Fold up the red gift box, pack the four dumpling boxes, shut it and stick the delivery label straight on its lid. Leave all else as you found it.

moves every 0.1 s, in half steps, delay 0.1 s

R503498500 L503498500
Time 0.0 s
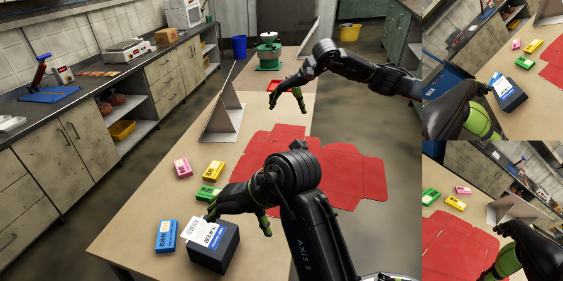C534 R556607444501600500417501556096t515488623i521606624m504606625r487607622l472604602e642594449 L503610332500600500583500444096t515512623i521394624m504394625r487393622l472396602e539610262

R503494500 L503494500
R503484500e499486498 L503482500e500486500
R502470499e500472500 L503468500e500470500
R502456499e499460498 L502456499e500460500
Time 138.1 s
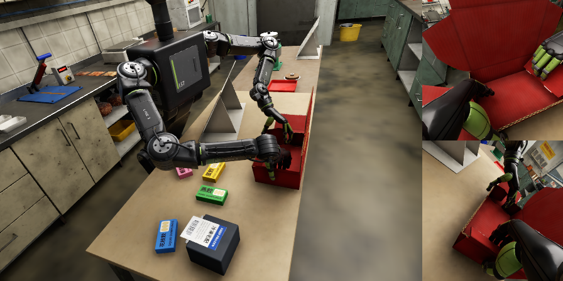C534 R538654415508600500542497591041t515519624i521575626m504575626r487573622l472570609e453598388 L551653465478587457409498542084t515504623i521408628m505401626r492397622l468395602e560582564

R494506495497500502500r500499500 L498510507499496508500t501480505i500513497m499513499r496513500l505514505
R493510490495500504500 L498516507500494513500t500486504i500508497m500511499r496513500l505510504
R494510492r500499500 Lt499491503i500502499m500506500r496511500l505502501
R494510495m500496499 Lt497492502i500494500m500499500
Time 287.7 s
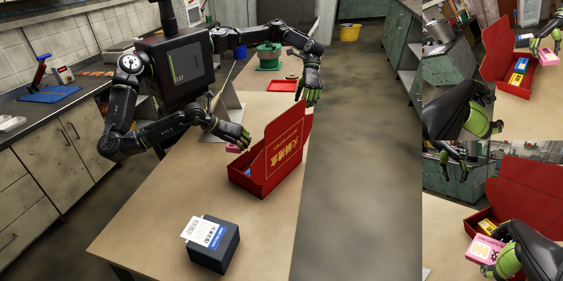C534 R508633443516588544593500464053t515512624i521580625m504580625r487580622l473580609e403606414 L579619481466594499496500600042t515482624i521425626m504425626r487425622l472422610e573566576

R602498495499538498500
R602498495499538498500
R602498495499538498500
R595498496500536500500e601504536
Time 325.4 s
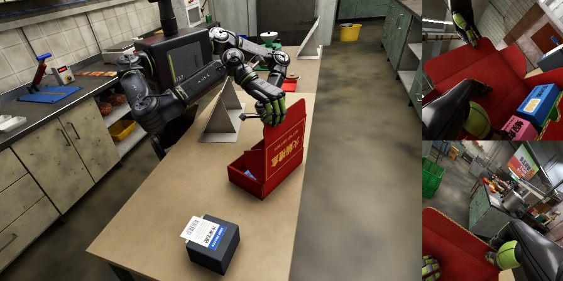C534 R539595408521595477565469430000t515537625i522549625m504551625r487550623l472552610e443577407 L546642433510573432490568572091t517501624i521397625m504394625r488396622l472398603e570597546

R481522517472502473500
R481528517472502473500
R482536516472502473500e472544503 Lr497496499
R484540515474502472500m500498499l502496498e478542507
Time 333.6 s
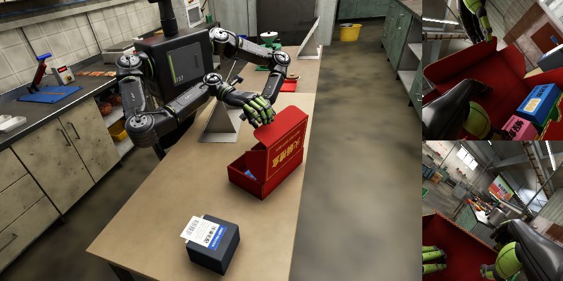C534 R529601418540581457555441441057t515511625i521583626m504583625r488583621l472586609e434589408 L546642432509573433490568573090t518501624i521397625m504394625r488394622l472398603e571597546

hold
Lr500499500
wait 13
Lr500498500
hold
hold
hold
R488492481507490502500 L496490508506498501500t500501501i500502500m500504500r500502500l500503502
R478486461514482505500 L495472519511498502500t498488501i500511500m500512500r500511500l500510505
R472480453518480504500 L491460537521496501500t497487500m500512500
R470480457518478504500 L490460556531496504500t498490499i500508499m500512500r500511500l500509504
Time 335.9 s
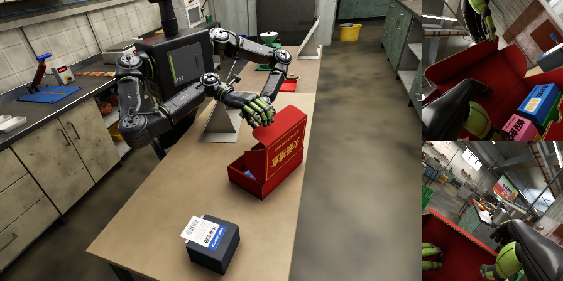C534 R527600414541584464560445442057t515511625i521583626m504583625r488583621l472586609e428587405 L546640434509576436488565575085t517501625i521401626m504399625r488397622l472401605e572594547

R471480459516478505500 L495454562533496507500t499500499i500509499m500512500r500511500l501508502e523416517
R474480457516480505500 L502444559532498509500t499500500i500502500m500501500l500504501
R477482457519480505500 L516426551524502512500t500491500i500505500m500501500r500507500l500504500
R477484457519478505500 L525410546515504516500t500498500i500501500m500501500r500504500
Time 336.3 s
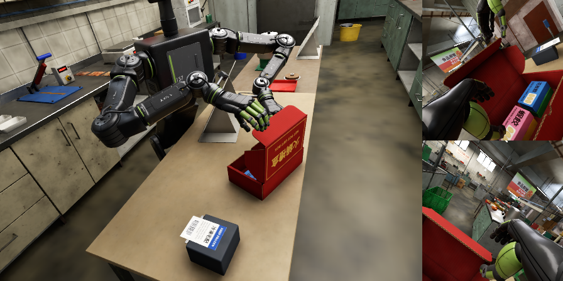C534 R522597405542589482571455445057t515511625i521583626m504583625r488583621l472586609e412581402 L545630447507589455483546587064t515492624i521413625m504413625r488412622l473413609e577577552

R478486459518478504500 L530400543508504517500t501493500i500505500m500505500
R479490463518480504500e466470498 L530402540508506517500t500503500
R485498467515482503500 L530408533508506517500t500498500m500501500
R491504472515482503500 L532416526508504517500t500504500m500502500
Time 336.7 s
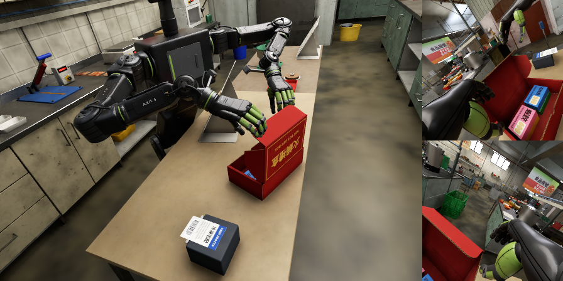C534 R517595397540592501581466452057t515511625i521583626m504583625r488583621l472586609e403574401 L550611456495592462481536591055t515486624i521416625m504415625r488416622l472414609e576561567

R495514476515482503500 L542436508509506521500
R499520478515482503500 L558464483511508524500
R504528482516482505500 L567490459509508526500e515502453
R508534484516480505500 L566522442507506522500e519518430
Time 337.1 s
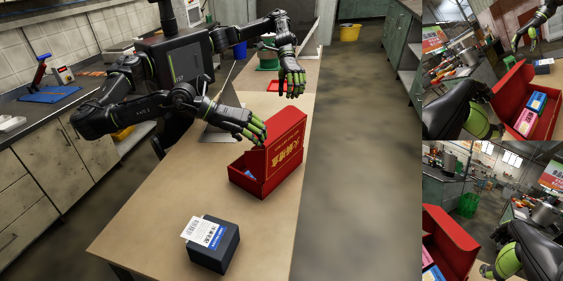C534 R516597392536592517587473460057t515511625i521583626m504583625r488583621l472586609e402573401 L560597458479592468480528594057t515489624i521417625m504417625r488416622l472414609e574554571

R509542483516480505500 L560548434507506520500e520530417
R509544486518480504500 L559552429506506518500e515536408
R509536488515482503500 L551548438505504516500e510532414
R503522498508490501500 L527526467e504520449
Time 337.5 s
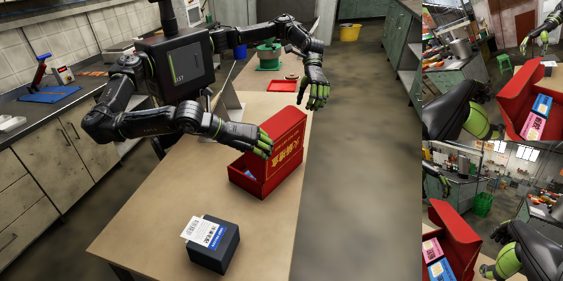C534 R518606388529589534593481470057t515511625i521583626m504583625r488583621l472586609e410578401 L574605444463589475481519596057t515489624i521417625m504417625r488416622l472414609e578560554

R498502501502496499500 L507504492e501506484
Le500502497
hold
hold
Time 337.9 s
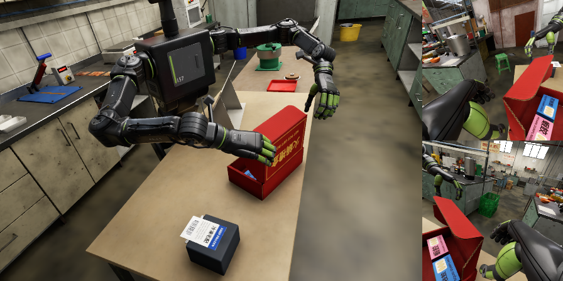C534 R519609388527588539595482474057t515511625i521583626m504583625r488583621l472586609e412580402 L578609439460588476481518597057t515489624i521417625m504417625r488416622l472414609e579562548

hold
R500498500 L497500500
L496500501
hold
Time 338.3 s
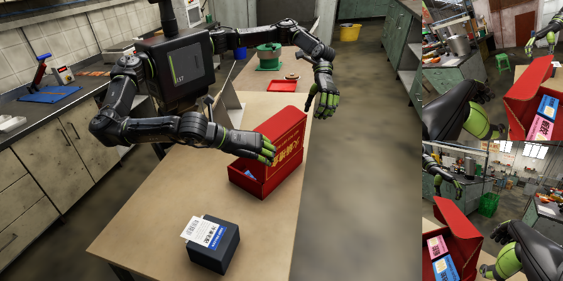C534 R519609388527588539595482474057t515511625i521583626m504583625r488583621l472586609e413580402 L578609439460588476481518597057t515489624i521417625m504417625r488416622l472414609e579562548

R498498501
hold
L497498500
R503516510 L488514497
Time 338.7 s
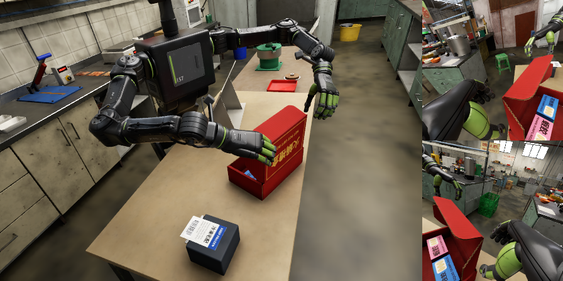C534 R519609388527588539595482474057t515511625i521583626m504583625r488583621l472586609e413580402 L578609440460588476481518597057t515489624i521417625m504417625r488416622l472414609e579562548

R510540523499500498500 L473536491499500498500
R513544530 L464542490
R514528532499500498500 L463530488499500498500
R516512531e507500502 L466514488497500500500
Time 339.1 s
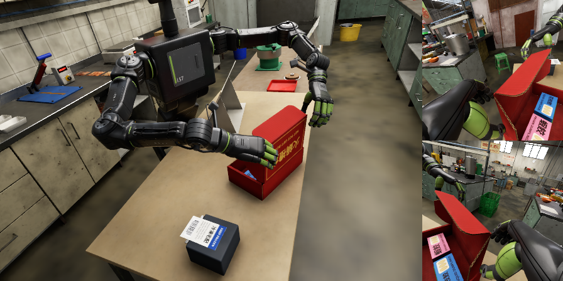C534 R522616392528588538595482474057t515511625i521583626m504583625r488583621l472586609e413583402 L572616437461589476481518596057t515489624i521417625m504417625r488416622l472414609e579565546

R514504532497500500500 L468504491496500498500
R510500530495500496500 L469504496496500495500
R506502531495500494500t500501500 L470506503495500494500
R493506530491502492500 L470508513490500490500
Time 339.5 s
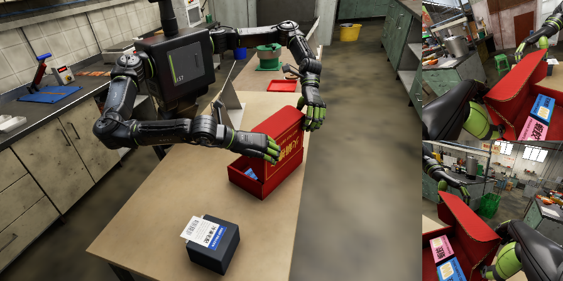C534 R525618398529589536594479475058t515510624i521583626m504583625r488583621l472586609e414583403 L566618436463589473482521596058t515490624i521417625m504417625r488416622l472414609e579564545

R480512530487500490500 L473510521486500488500
R475514527487500487500 L477512525486500488500t501499500
R477514525489500488500 L478512524489500488500e500494520
R478514524489500488500t501501500e485508504 L477512523490500490500e500514523
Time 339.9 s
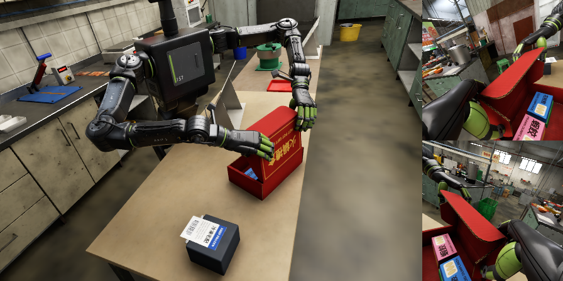C534 R521621404536589528592470476058t514510624i521584626m504583625r488583621l472586609e407585403 L561621439470589465484531594058t515490624i521417625m504417625r488416622l472414609e579562549

R477518525487500487500 L473516523487500490500
R474518525485500487500i500498500 L474520525483500488500i501501500
R474524525485500487500 L477524525485500487500
R477526523485500487500 L481526525485500487500
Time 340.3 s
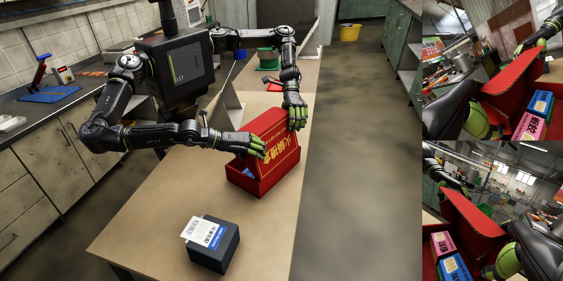C534 R517624408545587519589459480058t515511624i521584626m504583625r488583621l472586609e399588405 L557625444478587456488542590058t515489624i521416625m504417625r488416622l472414609e577570557

R477530520485500487500 L484528522483500485500
R479532516485500484500 L487532520483498485500i500502500
R481536515485500484500 L488534517483498485500i500503500
R484534515485500487500i500497499 L489532516485500487500
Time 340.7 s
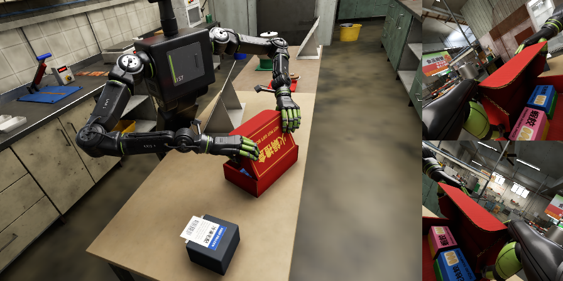C534 R513630412553584510584448485058t515511624i521584626m504583625r488583621l472586609e392595410 L554630448486584448492552585058t515489624i521416625m504417625r488416622l472414609e573586566

R490520510 L494520509
hold
Ri500496500
hold
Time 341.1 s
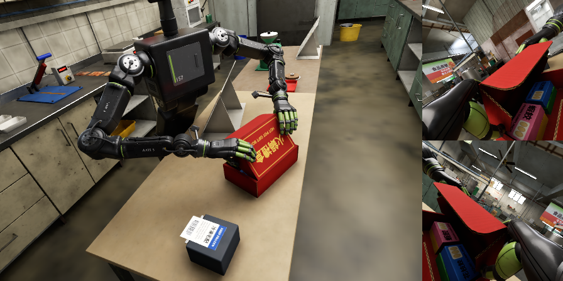C534 R512634413558581505581442489057t515511624i521584625m504583625r488583621l472586609e389600414 L553634450491581442495558582057t515489624i521417625m504417625r488416622l472414609e568594570

R498502501 L497500502i499503500
R497506502 L495504504
R494508505i500496501 L495508506
R495510506 L495510506
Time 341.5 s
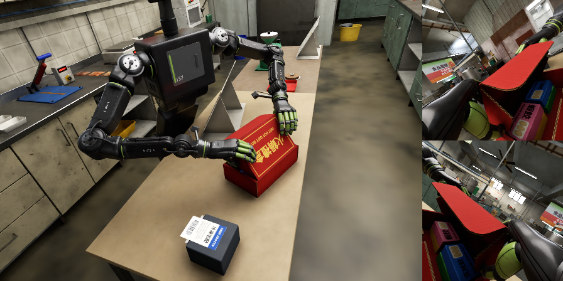C534 R511635414558581505581442488057t515511624i521583625m504583625r488583621l472586609e389601414 L553635450491581442495558582057t515489624i521417625m504417625r488416622l472414609e568594570

R495510506 L493510508
R493512508 L492510506
R494510505 L494510505i501502500
R495504504
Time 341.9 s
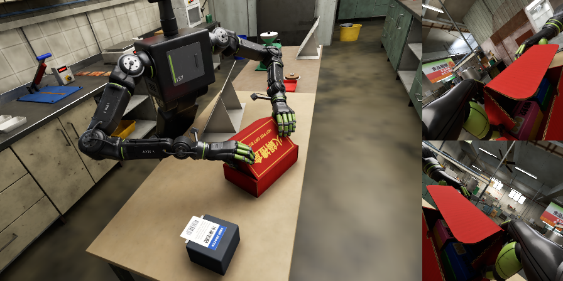C534 R510637415558581505581442488057t515511624i521583626m504583625r488583621l472586609e388602415 L551637451491581442495558582057t515489624i520418625m504417625r488416622l472414609e567596571

hold
hold
R497498500t501499500i501498500m500502500r500502500l500501500
R488488491t501494500i501503500m500506500r500506500l500505500
R479470486t501493500i501504500
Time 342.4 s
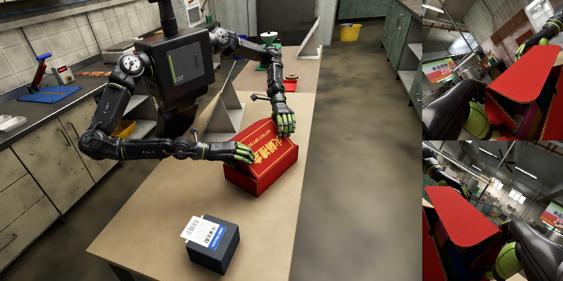C534 R510638415558581505581442488057t515511624i521583626m504583625r488583621l472586609e387602416 L551638451491581442495558582057t515489624i521417625m504417625r488416622l472414609e566597571

R476436495500508507500i500505500
R479408509499518516500t500498500
R482398519500526520500
R488404527501528522500t499501500i499501500
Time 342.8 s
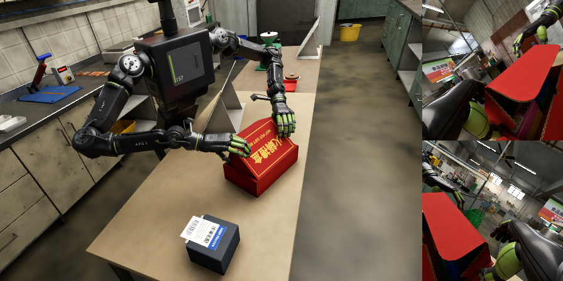C534 R505626414554584501583447483069t516504624i522587626m504588625r488589621l472591609e383599415 L551638451491581442495558582057t515489624i521417625m504417625r488416622l472414609e566597571

R504432545501528522500
R522466561501528522500e606526484 Li500503501
R537502575501528522500e633540496
R548528582501526522500e646548517
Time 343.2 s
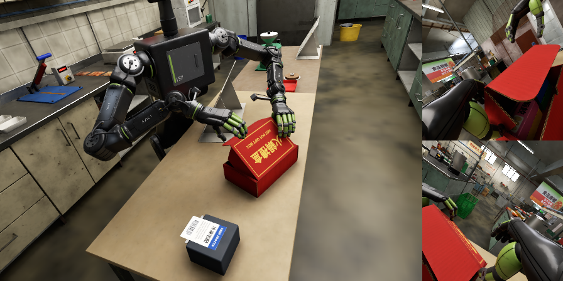C534 R505612420541591493585460467068t515505624i521588626m504588625r488589621l472591609e397603413 L551638451491581442495558582057t515489624i521417625m504417625r488416622l472414609e566597571

R552540588500524520500e647546534
R548540582499522518500
R527524552500514513500 Li499503499
hold
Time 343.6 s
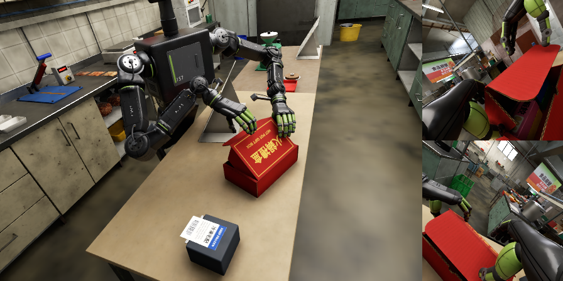C534 R516620440523597487582474449068t515505624i521588626m504588625r488589621l472591609e427612419 L552638451491581442495558582057t515489624i521417626m504417625r488416622l472414609e566597571

hold
hold
hold
Li501504500
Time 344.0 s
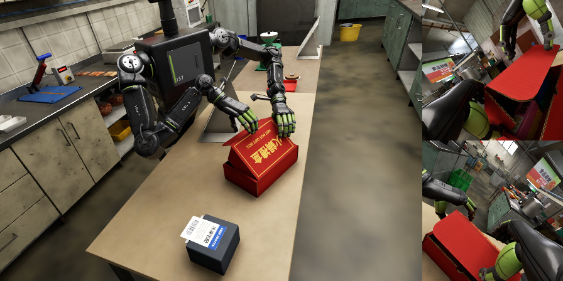C534 R517621442520597487581476447068t515505624i521588626m504588625r488589621l472591609e430613420 L551638451491581442495557582057t515489624i520417625m504417625r488416622l472414609e566597571

R498498504 Lt500501500
hold
hold
hold
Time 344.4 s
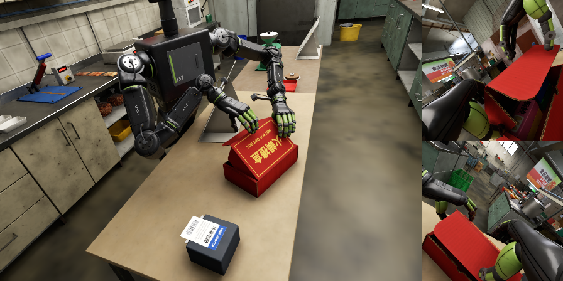C534 R517621442520597487582476447068t515505624i521588626m504588625r488589621l472591609e430613421 L552638451491581442495558582057t515489624i521417625m504417625r488416622l472414609e566597571

R502510499504500505500 Li500501500m500512500r500512500l500512500
R505522496507500510500
R506526495507500510500 Lm500512500r500512499l500512500
R506524495506500511500 L498498501t500496500i500502500m500500499r500501499l500499500
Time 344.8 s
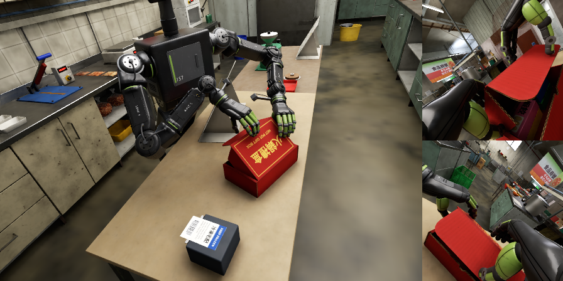C534 R517623442516598489582480447068t515505624i521588626m504588625r488589621l472591609e431613421 L552638451491581442495558582054t515489624i521416625m504423626r488425622l472424609e566597571

R503514498 L507490502505504496500t501489500i500505500m500501499l500497500
L516480505512510493500t501482498i500508500m500502498
R497500500 L522474496514510495500t501482497i500510499m500506498l501500500
R497502500500500497500t501501500i500499499 L520474480512508496500t501485497i500510499m500508499r500504500l500505500
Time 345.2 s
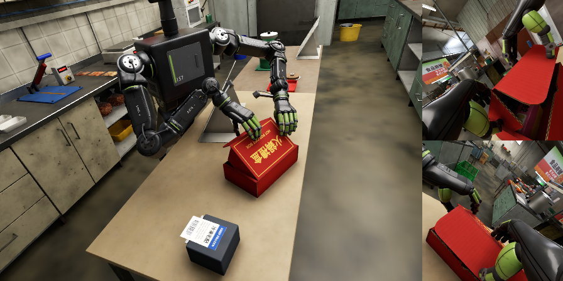C534 R518627441512599492583486446069t515504624i521589626m504588625r488589621l472591609e432613422 L554635452491584447501553585038t516477624i521423625m504426625r488426621l472424609e570590569

L515476473512508496500t499503501i500502500m500501501r500502500l500502500
L507482482t499502503i500510501m500508502r500511500l500510500
Ri501499500 Lt500504502i500499501m500498501r500504500l500504500
Lt501492498i500505499m500503499r500505500l500505500
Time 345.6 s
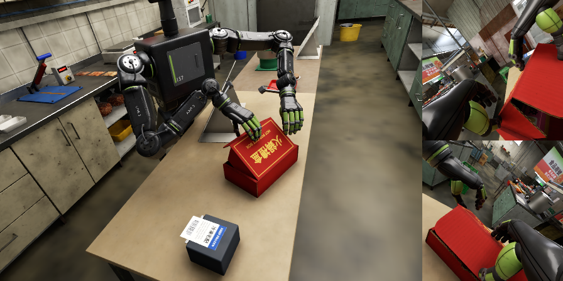C534 R518627441513599492583485446069t515504624i521589625m504588625r488589621l472591609e431614422 L557632448490588453505548588026t515473624i521432626m504433626r488433621l472430609e576576561

Rt500502500 Lt501482495i500508498m500505498r500503500l500504500
Ri500499501 L497498500t501482495r500505500
R497498500 Lt501488497r500503500
L496494495500502500500t502496500i500501500r500501500
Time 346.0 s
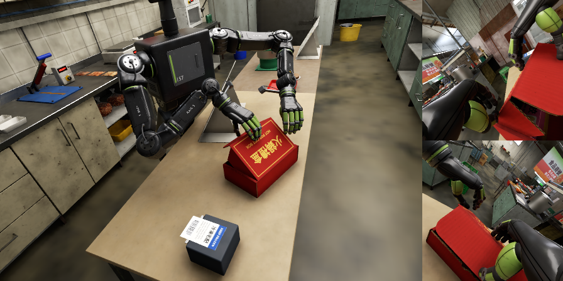C534 R519627441513599492583485446069t515505624i521589625m504588625r488589621l472591609e431614422 L558632448490588453505548588009t514462621i521439624m504437624r488437621l472435609e576576561

L505486486506504498500t501500501i500501500m500502500
L511480474511508494500t499512504i500496501m500498501
R497500500499500498500t500499500i500498500 L510484457515512493500t499505502i500500501m500500501
L509494446520514493500t499510503i500498501m500499501
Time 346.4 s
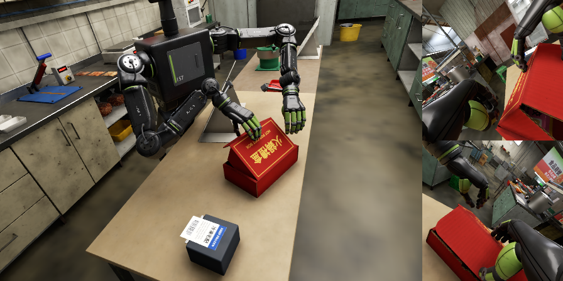C534 R519627441513599492583485446068t515506624i521589626m504588625r488589621l472591609e431614422 L559630444490590458510543590008t516462622i521439624m504438624r488438621l472436609e578569555

Ri500498500 L508508438523514490500
R496500498499500498500 L501528432525516486500
R497502500 L494540429525518486500e445450346
L489540433523516490500e449494378
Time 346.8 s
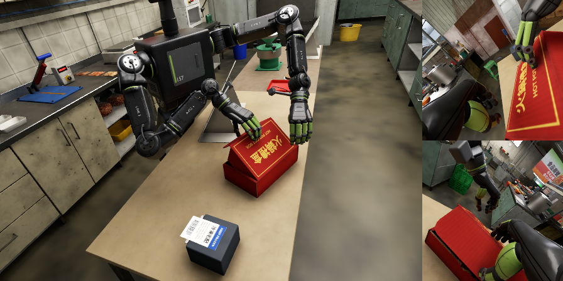C534 R519627441514599491583484446069t515505624i521589625m504588625r488589621l472591609e431614422 L560633432492596472521529593015t515468624i521438625m504438625r488438621l472436609e574547525

R498500501499500498500 L485540441521514491500e456522403
R498500501 L485542454517512492500e462532424
R498500501499500498500 L485542467514508495500e468536441
Rt499501500 L486536485508504497500e487536473
